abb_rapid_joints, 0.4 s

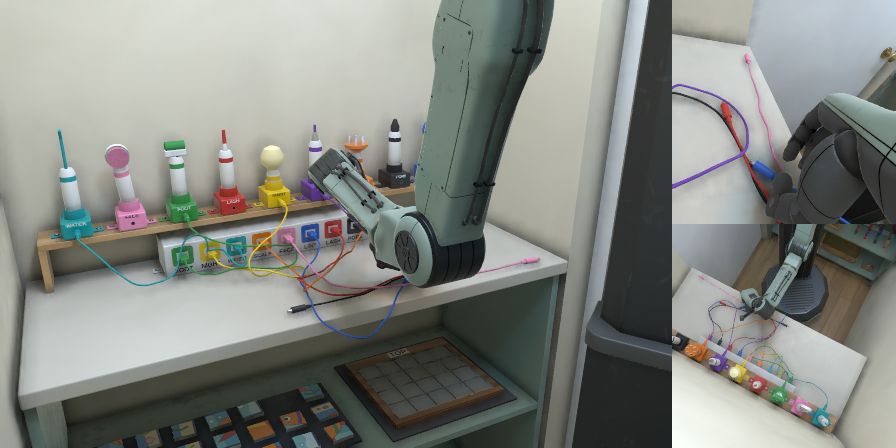R joints 33 7 92 -39 -111 124, 347 -340 31, 7 -23 -97, -95 -30 1, 7, tips 22 38 128, 24 76 130, 8 52 90, -14 48 80. Torso joints 794. Base. Camera -127 633 533, 51 -79 -35, -84 -54 -2
MoveAbsJ [32.6,7.3,92.1,-39.2,-111.5,123.9], vmax, fine, tool0;
g_MoveTo 7.3;
Set_thumb [21.9,37.6,128.2];
Set_index [23.6,75.6,130.3];
Set_middle [8.1,52.4,89.6];
Set_ring [-13.6,48.1,79.6];
Set_torso [793.6];
Set_base [0.0,0.0,0.0];

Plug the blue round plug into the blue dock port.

MoveAbsJ [34.4,9.1,86.3,-38.1,-108.5,126.6], vmax, fine, tool0;
g_MoveTo 7.2;
Set_thumb [21.9,37.7,128.2];
Set_index [23.8,75.5,130.0];
Set_middle [8.0,52.5,89.8];
Set_ring [-13.6,48.8,79.3];
